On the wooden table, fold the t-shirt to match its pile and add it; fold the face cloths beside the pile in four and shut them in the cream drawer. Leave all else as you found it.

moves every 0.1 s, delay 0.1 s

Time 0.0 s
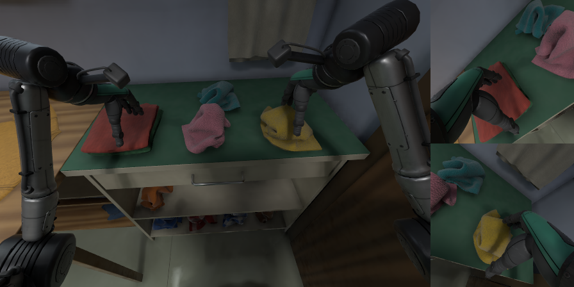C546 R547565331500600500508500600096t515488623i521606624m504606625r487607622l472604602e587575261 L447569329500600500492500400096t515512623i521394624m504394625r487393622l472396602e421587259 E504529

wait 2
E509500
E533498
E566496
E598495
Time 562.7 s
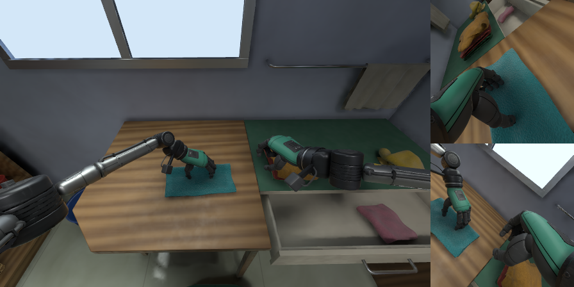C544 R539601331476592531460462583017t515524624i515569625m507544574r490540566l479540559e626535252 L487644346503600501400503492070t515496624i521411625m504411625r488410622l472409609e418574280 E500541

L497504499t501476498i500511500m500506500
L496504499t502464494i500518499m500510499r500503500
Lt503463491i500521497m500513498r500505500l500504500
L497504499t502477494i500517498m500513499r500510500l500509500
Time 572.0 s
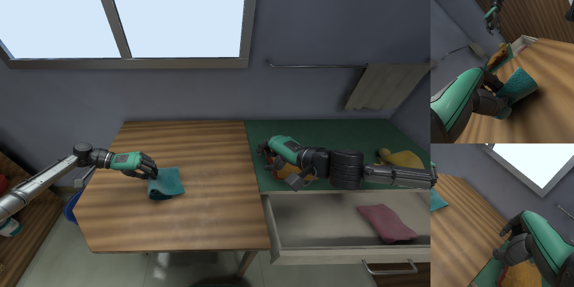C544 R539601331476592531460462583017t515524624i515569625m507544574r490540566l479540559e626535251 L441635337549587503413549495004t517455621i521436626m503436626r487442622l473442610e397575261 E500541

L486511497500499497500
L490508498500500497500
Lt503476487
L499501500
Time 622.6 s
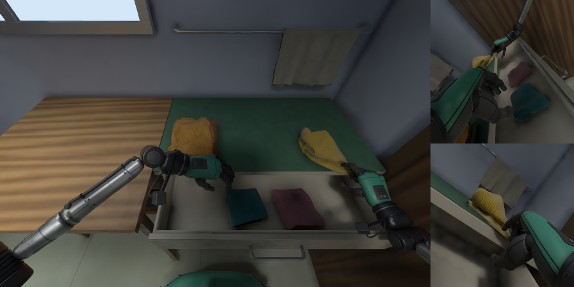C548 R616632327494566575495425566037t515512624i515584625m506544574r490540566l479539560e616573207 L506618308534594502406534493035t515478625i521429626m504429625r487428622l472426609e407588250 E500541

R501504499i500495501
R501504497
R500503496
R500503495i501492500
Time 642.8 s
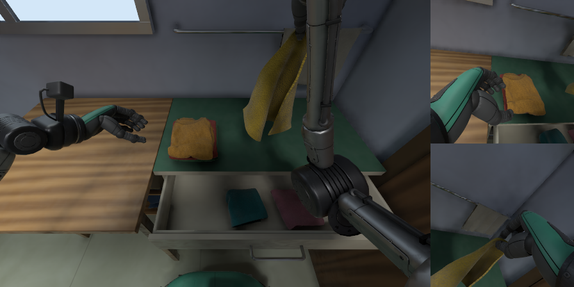C548 R545526344525587543543450575000t516541624i517553625m506545563r490543556l478542551e553572285 L452579329570570518524500403049t515485625i521422626m504421625r487421622l472419609e391581225 E500541

hold
hold
hold
hold
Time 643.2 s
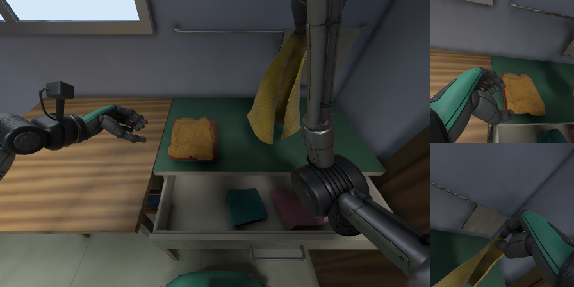C548 R545526344525587543543450575000t516541624i517553625m506545563r490543556l478542551e553572285 L452579329570570518524500403049t515485625i521422626m504421625r487421622l472419609e391581225 E500541

hold
hold
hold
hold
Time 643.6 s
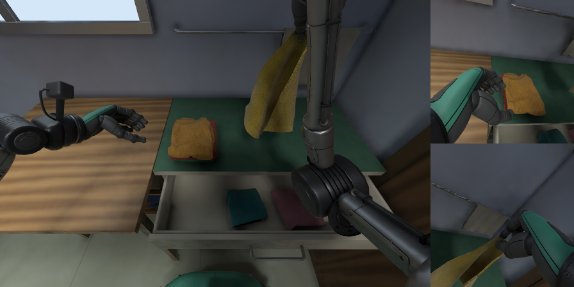C548 R545526344525587543543450575000t516541624i517553625m506545563r490543556l478542551e553572285 L452579329570570518524500403049t515485625i521422626m504421625r487421622l472419609e391581225 E500541

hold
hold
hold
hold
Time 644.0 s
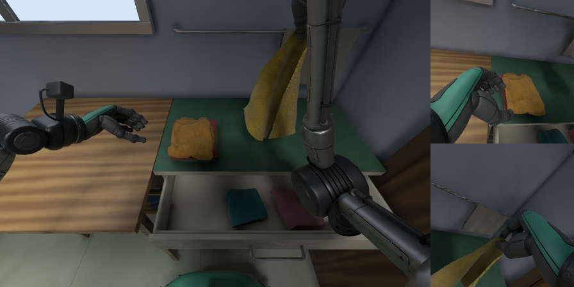C548 R545526344525587543543450575000t516541624i517553625m506545563r490543556l478542551e553572285 L452579329570570518524500403049t515485625i521422626m504421625r487421622l472419609e391581225 E500541

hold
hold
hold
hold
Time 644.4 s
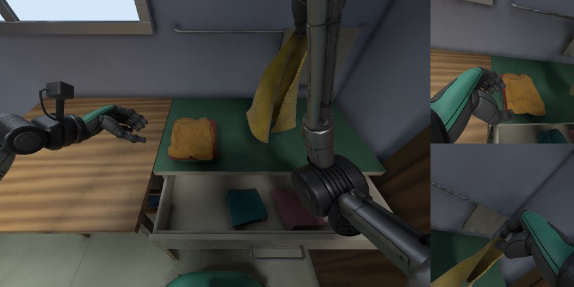C548 R545526344525587543543450575000t516541624i517553625m506545563r490543556l478542551e553572285 L452579329570570518524500403049t515485625i521422626m504421625r487421622l472419609e391581225 E500541

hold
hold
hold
R500497499 L501498500
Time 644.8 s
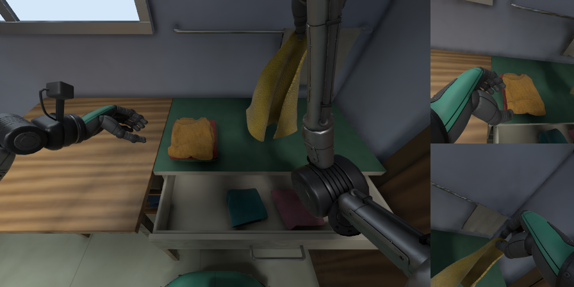C548 R545526344525587543543450575000t516541624i517553625m506545563r490543556l478542551e553572285 L452579329570570518524500403049t515485625i521422626m504421625r487421622l472419609e391581225 E500541

R500490499e490494496 L501491500e503496501
R500482499e483486491 L500482499e505488499
R500475498e483479489 L499475499e504480499
R500473498e484477490 L500474498e503478500
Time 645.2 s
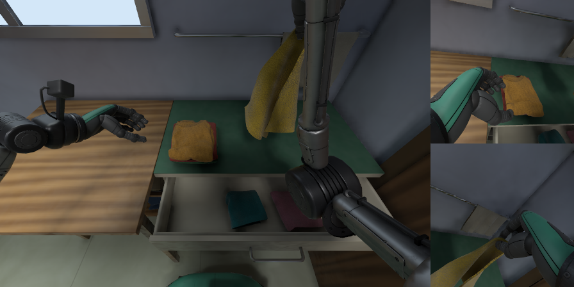C548 R545525345525587543543450575000t516541624i517553625m506545563r490543556l478542551e549572284 L453579330570569518524500403049t515485625i521422626m504421625r487421622l472419609e392582227 E500541

R500474499e484477491 L500474499e502478501
R500478501e486479491 L500477501e502479500
R500484502e488483489 L500483501e503481498
R500491502e488489487 L500491501e504485496
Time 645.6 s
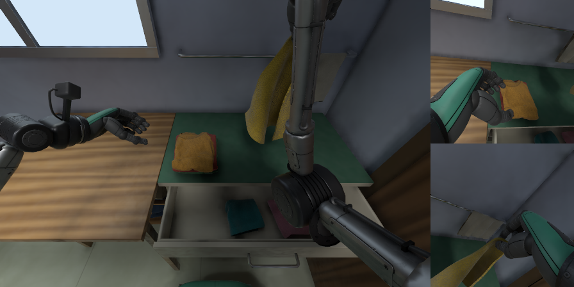C545 R545525349525587543543450575000t516541624i517553625m506545563r490543556l478542551e542573285 L453579334570569518524501403049t515485625i521422626m504421625r487421622l472419609e393584232 E500541

R500498501e490497491 L500498500
hold
hold
hold
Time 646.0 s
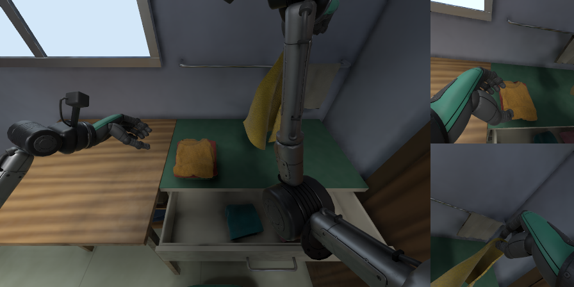C544 R545529351525587543543450575000t516541624i517553625m506545563r490543556l478542551e539576283 L453582336570570517524500403049t515485625i521422626m504421625r487421622l472419609e394585232 E500541

hold
hold
hold
B500501500
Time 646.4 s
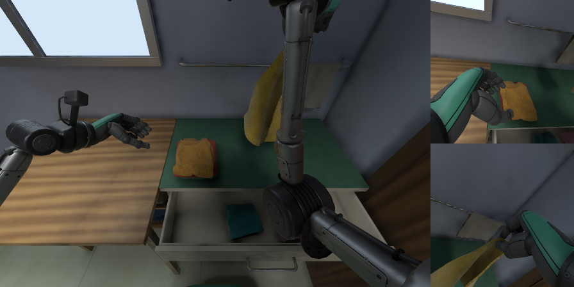C545 R545528351525587543543450575000t516541624i517553625m506545563r490543556l478542551e539576283 L453582336570570518524500403049t515485625i521422626m504421625r487421622l472419609e394585232 E500541

B500505500
B500512500
B501519500
R495498499500500500500 B501526500
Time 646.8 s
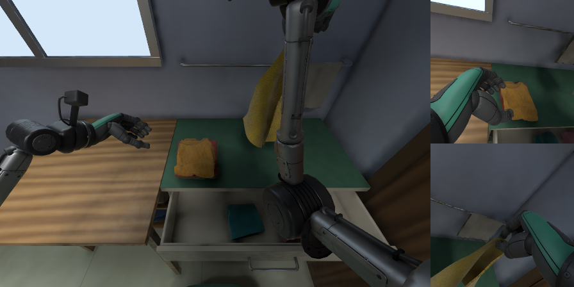C545 R545528351525587543543450575000t516541624i517553625m506545563r490543556l478542551e538576283 L452582336569570518524500403049t515485625i521422626m504421625r487421622l472419609e393585232 E500541

R496499500 B501532501
B501538501
B502543500
B502548500
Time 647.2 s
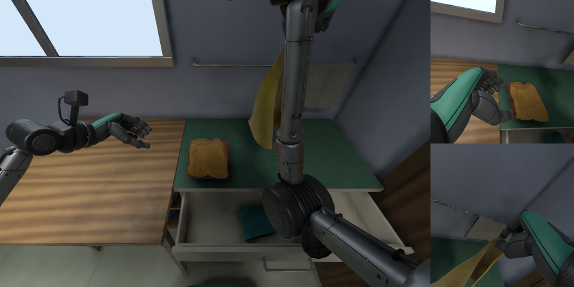C544 R545528351525587543543450575000t516541624i517553625m506545563r490543556l478542551e538576283 L452582336570570518524500403049t515485625i521422626m504421625r487421622l472419609e394585232 E500541

B502552501
B502555501
B502556500
B502557500
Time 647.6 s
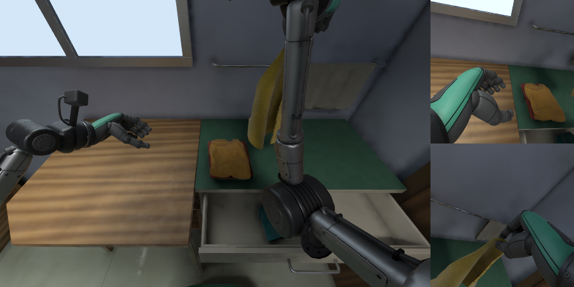C545 R545528351525587543543450575000t516541624i517553625m506545563r490543556l478542551e539576283 L453582336570570518524500403049t515485625i521422626m504421625r487421622l472419609e394585232 E500541

B502558501
B502558501
B502556501
B502553501
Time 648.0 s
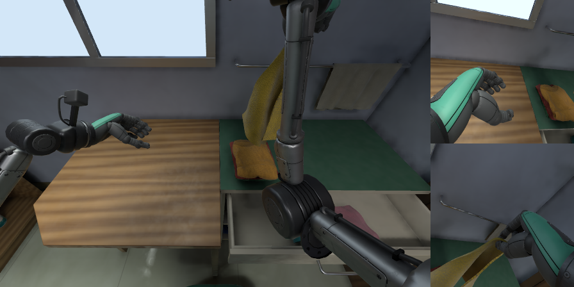C544 R545528351525587543543450575000t516541624i517553625m506545563r490543556l478542551e539576283 L453582336570570518524500403049t515485625i521422626m504421625r487421622l472419609e394585232 E500541

B502549500
B502545500
B501541500
B501535501
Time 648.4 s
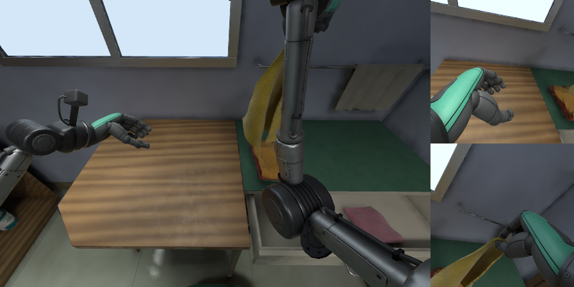C544 R545528351525587543543450575000t516541624i517553625m506545563r490543556l478542551e539576283 L453582336570569518524500403049t515485625i521422626m504421625r487421622l472419609e395585232 E500541

B501529501
B501523500
B501516500
B501508500
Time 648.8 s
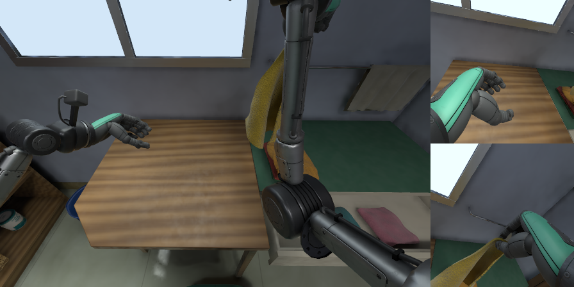C544 R545528351525587543543450575000t516541624i517553625m506545563r490543556l478542551e539576283 L453582336570569518524500403049t515485625i521422626m504421625r487421622l472419609e395585232 E500541

hold
hold
hold
hold
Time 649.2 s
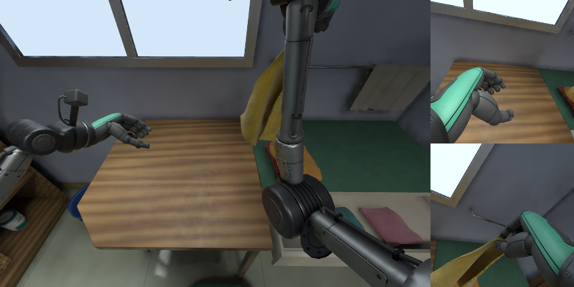C545 R545528351525587543543450575000t516541624i517553625m506545563r490543556l478542551e539576283 L453582336570570518524500403049t515485625i521422626m504421625r487421622l472419609e394585232 E500541

hold
hold
hold
hold
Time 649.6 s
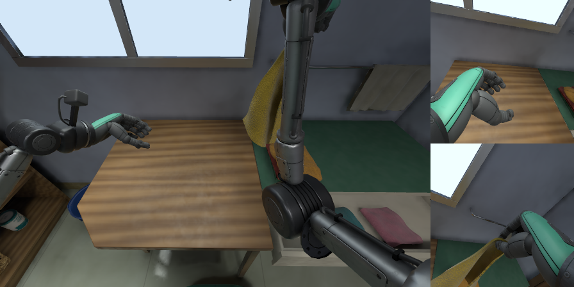C544 R545528351525587543543450575000t516541624i517553625m506545563r490543556l478542551e539576283 L453582336570569518524500403049t515485625i521422626m504421625r487421622l472419609e395585232 E500541

hold
hold
hold
Lt500503500i499496500m500503498
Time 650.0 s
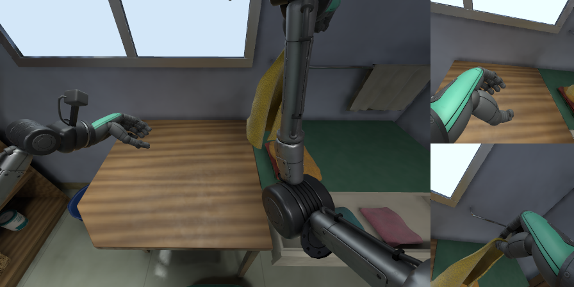C544 R545528351525587543543450575000t516541624i517553625m506545563r490543556l478542551e539576283 L453582336570570518524500403049t515485625i521422626m504421625r487421622l472419609e394585232 E500541

Lt500510501i497488501m501517489r501512496l501505500
Lt500520500i495482500m501531471r502530481l504526493
Lt500523499i495482499m502528461r502536461l507542473
Lt501517498i497485497m501517463r502525451l505535456
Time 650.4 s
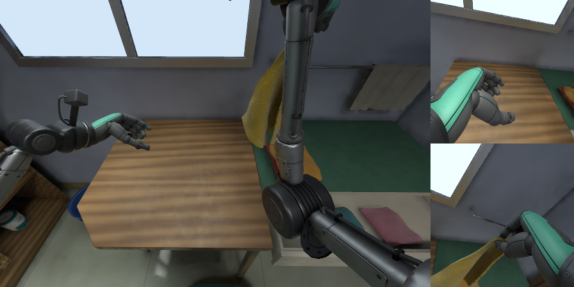C544 R545528351525587543543450575000t516541624i517553625m506545563r490543556l478542551e539576283 L453582336570570518524500403055t515495625i519410627m505440613r488435616l474428609e394585232 E500541

Lr501510466l502516461
Lt500503499r501501484l500501477
Lm500500496r500500495l500499494
Lr500500498l501500498
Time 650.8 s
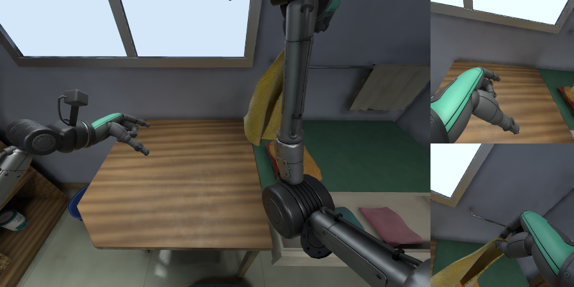C544 R545528351525587543543450575000t516541624i517553625m506545563r490543556l478542551e539576283 L453582336570570518524500403071t515511623i516395624m506456576r490460568l478462563e394585232 E500541

Ll501500498
hold
hold
hold
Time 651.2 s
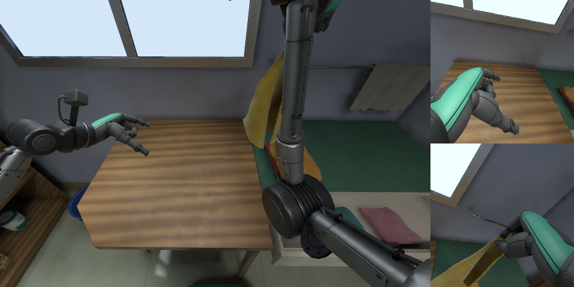C544 R545528351525587543543450575000t516541624i517553625m506545563r490543556l478542551e539576283 L453582336570570518524500403072t515512623i516395624m506456574r490460566l479462560e394585232 E500541

hold
hold
hold
hold
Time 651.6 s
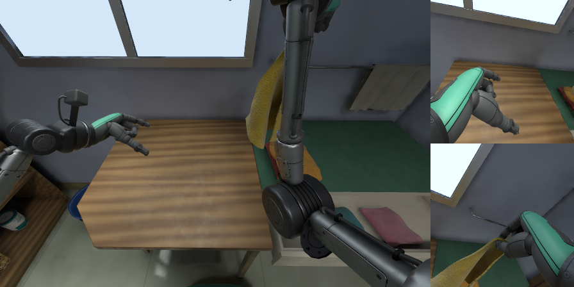C544 R545528351525587543543450575000t516541624i517553625m506545563r490543556l478542551e539576283 L453582336570570518524500403072t515512623i516395624m506456574r490460566l479461560e394585232 E500541

hold
hold
hold
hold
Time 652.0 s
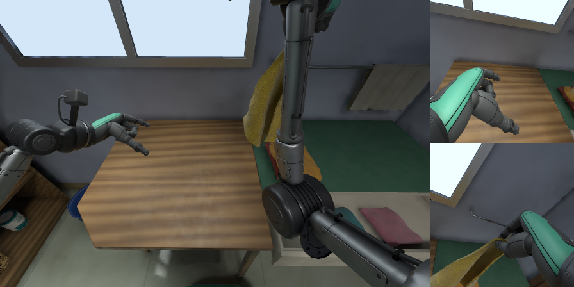C544 R545528351525587543543450575000t516541624i517553625m506545563r490543556l478542551e539576283 L453582336570570518524500403072t515512623i516395624m506456574r490460566l479461560e394585232 E500541

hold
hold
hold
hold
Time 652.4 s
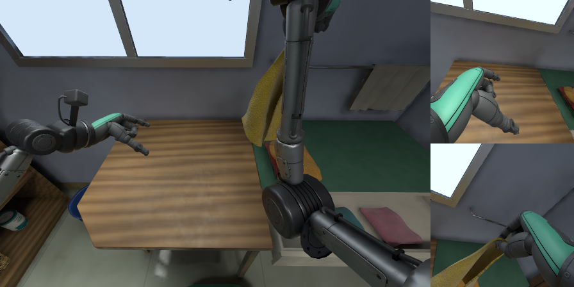C544 R545528351525587543543450575000t516541624i517553625m506545563r490543556l478542551e539576283 L453582336570570518524500403072t515512623i516395624m506456574r490460566l479461560e394585232 E500541

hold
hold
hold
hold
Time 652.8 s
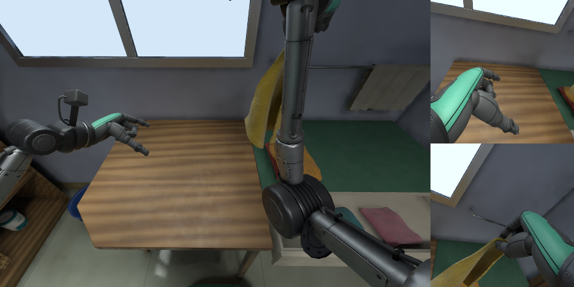C544 R545528351525587543543450575000t516541624i517553625m506545563r490543556l478542551e539576283 L453582336570570518524500403072t515512623i516395624m506456574r490460566l479461560e394585232 E500541

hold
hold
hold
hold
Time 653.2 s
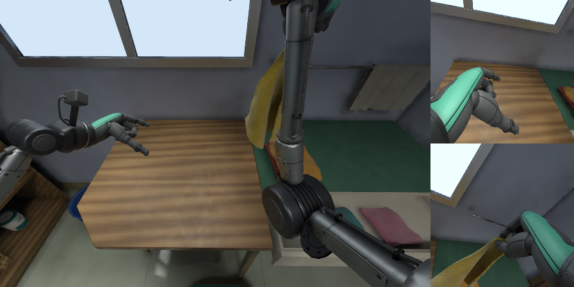C544 R545528351525587543543450575000t516541624i517553625m506545563r490543556l478542551e539576283 L453582336570570518524500403072t515512623i516395624m506456574r490460566l479461560e394585232 E500541

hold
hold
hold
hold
